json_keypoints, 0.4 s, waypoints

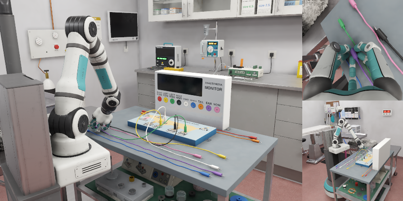R 345 376 26, -10 64 -77, 12 -76 -64, 23, tips 0 -19 147, 18 -6 146, 13 17 146, -11 14 146, -18 -6 146. Base. Camera -259 -909 537, 59 77 -26, 79 -61 -2
{"arm": {"points": [357.0, 299.4, 117.5, 342.3, 391.8, 39.4, 347.4, 359.4, 11.8], "thumb": [0.0, -19.3, 146.6], "index": [18.4, -5.8, 145.6], "middle": [13.0, 16.8, 145.6], "ring": [-10.8, 14.1, 145.8], "little": [-17.6, -6.0, 145.8]}, "base": [0.0, 0.0, 0.000]}

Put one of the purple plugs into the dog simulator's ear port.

{"arm": {"points": [352.2, 331.0, 132.3, 342.2, 390.1, 27.9, 345.0, 372.2, 19.4], "thumb": [0.0, -2.5, 137.1], "index": [-3.5, 1.5, 132.1], "middle": [-1.4, -1.9, 132.4], "ring": [3.5, -4.6, 131.6], "little": [4.2, 1.6, 131.4]}, "base": [-0.1, 0.0, 0.000]}
